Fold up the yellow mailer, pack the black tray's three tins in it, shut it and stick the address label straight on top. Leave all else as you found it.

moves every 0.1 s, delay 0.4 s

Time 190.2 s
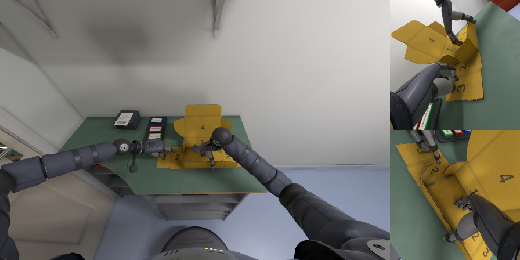C547 R514645332512595472460531586084t515497625i521597625m504596625r487596622l473597606e581618282 L456650343517596523410525463000t533422595i529391621m506460564r490462559l478463554e375578274 E498547

L472498493488489519500
L476504496491491519500e499481506
Ri499503499m499506501 L484506499495494513500e501489506
L494503502498498506500e501494504
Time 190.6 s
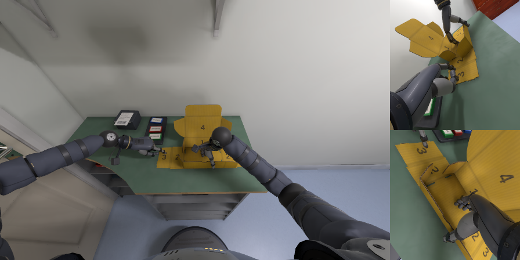C547 R514645332513595471460531586084t515497625i521597625m504596625r487596622l473597606e581617282 L441647341513599508406515469000t533422595i529390621m506460564r490462559l478463554e372575270 E498547

Rt500500499i499503499 Le501499502
hold
hold
hold
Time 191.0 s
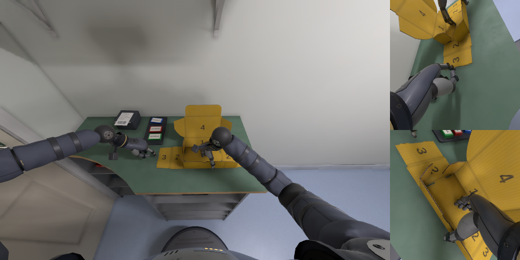C547 R514645332512595471460531586082t515499625i522596626m504596625r487596622l473597606e581618282 L430647337490599495410489457000t533422595i529390621m506460564r490462559l478463554e371567272 E498547

L511502500501508493500
Rt500500501 L521502498504516485500
Ri498503500 L525503497505519482500
Rt499500501 L528503497505519482500
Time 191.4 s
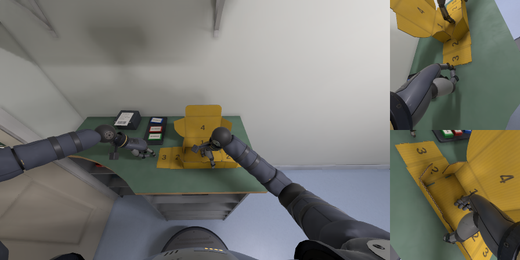C547 R514646332513595472460531586082t515499624i521596625m504596625r487596622l473597606e581618282 L429647337487599494411486457000t533422595i529390621m506460564r490462559l478463554e371567272 E498547

L531504496504514485500
Rm500507501 L533505495503509488500
L534505495501505491500
L533505496500501494500e508509508
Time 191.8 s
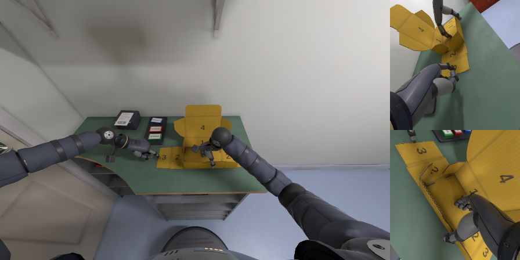C547 R514646332513595472460531586083t515498624i521596625m504596625r487596622l473597606e581618282 L437647336504600500404503474000t533422595i529390621m506460564r490462559l478463554e372572271 E498547

Rt500502500i499502499 L531504504500500497500e510506512
L527503513e514506517
L525503516e516506518
Rm500507501 L526505513e516505517
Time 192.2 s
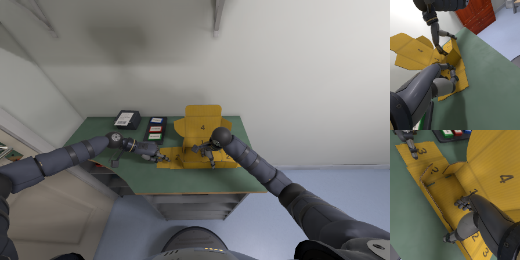C547 R514646332513595472460531586084t515497625i521596626m503596625r487596622l473597606e581618282 L451649333523597503403523490000t533422595i529390621m506460564r490462559l478463554e375579273 E498547

Ri498502500 L527506507e514505514
Rm500508501 L527507501e512505511
Rt500501500 L526507493i499499500e508503507
Ri499501500 L523506489500500499500e505501504
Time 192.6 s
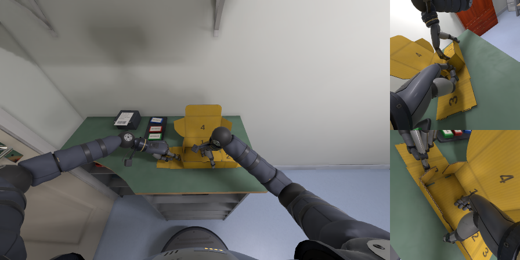C547 R514645332513595472460531586083t515498624i521596625m504595625r487596622l473597606e581617282 L464649336525597503404525490000t533422595i529391621m506460564r490462559l478463554e381582279 E498547

L513504492e502501501
L505502498
Rt500501500
Rm500509500 Li501499500
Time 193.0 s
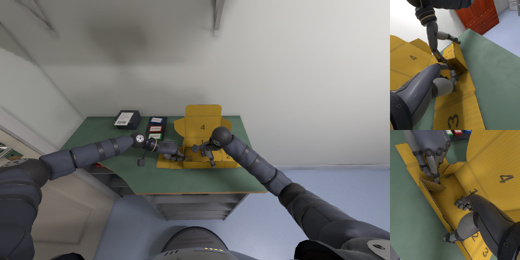C547 R514645332513595472460531586083t515498624i521596625m504595625r487596622l473597606e581617282 L475652336525597503404525490000t533422595i529391622m506460564r490462559l478463554e386584285 E498547

hold
Li501499499
Li501498499
Ri499500499 Li501499499
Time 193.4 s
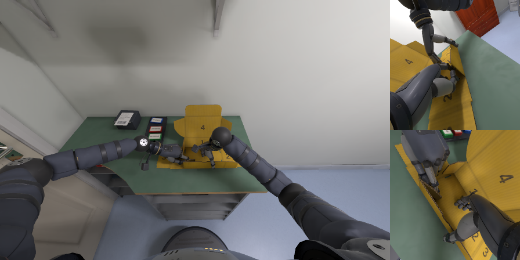C547 R514645332513595472460531586083t515498624i521596625m504595625r487596622l473597606e581617282 L478653333526597503404526490000t533422595i528390622m506460564r490462559l478463554e387584285 E498547

hold
Rt500500501
Rm499509501 Li501500500
Ri499499501
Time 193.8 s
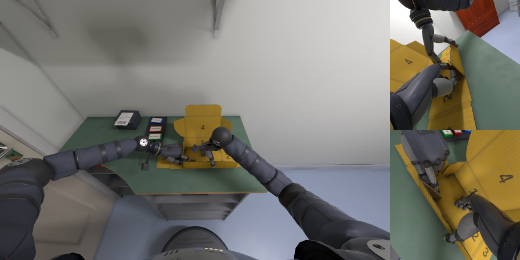C547 R514645332512595472460531586083t515498624i521597625m504596625r487596622l473597606e581618282 L478653333526597503404526490000t533422595i528390621m506460564r490462559l478463554e387584285 E498547

Rt500502500
Rt500503500
Rt500503500
Rm499510501 L499501503
L490501511
Ri499499501 L481501518
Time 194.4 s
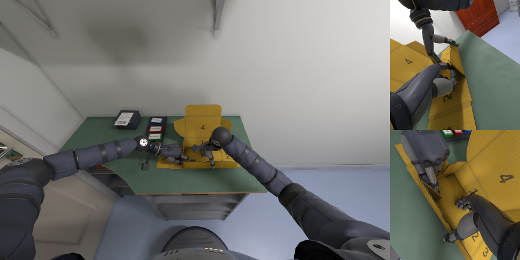C547 R514645332513595472460531586084t515497624i521596625m504595625r487596622l473597606e581617282 L478653333526597503404526490000t533422595i529390621m506460564r490462559l478463554e387584285 E498547

L474501515i500501500
Ri499498500m499510500 L471500508500499501500
L469493508501497501500
Rt499501500 L469484512502495501500e483486488
L469474518504492501500e482480489
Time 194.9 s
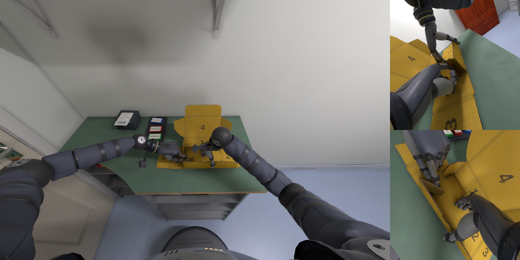C547 R514645332513595472460531586083t515498624i521597625m504596625r487596622l473597606e580618282 L475653336526597503404526490000t533422595i529390621m506460564r490462559l478463554e386585285 E498547

L470466524505490501500e483478489
Ri499498501m499511500 L471463526505489501500e485479489
L474465528505489501500e489481492
L486473536505490501500e499487504
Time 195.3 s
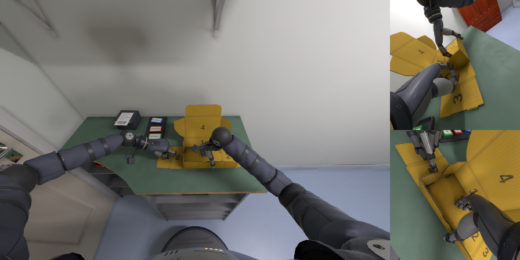C547 R514645332513595472460531586083t515498624i521596625m504595625r487596622l473597606e581617282 L461649340525597506404525486000t533422595i529391621m506460564r490462559l478463554e381582279 E498547

L500483544505491502500
L516495547503494502500
Ri500497500 L526502543502496501500
L530503523
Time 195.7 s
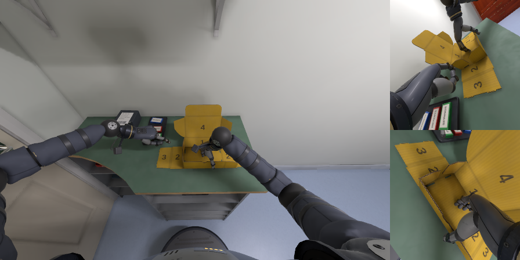C547 R514645332513595472460531586083t515498624i521596625m504596625r487596622l473597606e581618282 L448633351522596517407526474000t533422595i529391621m506460564r490462559l478463554e374573275 E498547

L528500501501499500500e508493511
Ri499497501 L521498490e499490502
L513498488
L506500489i499500501
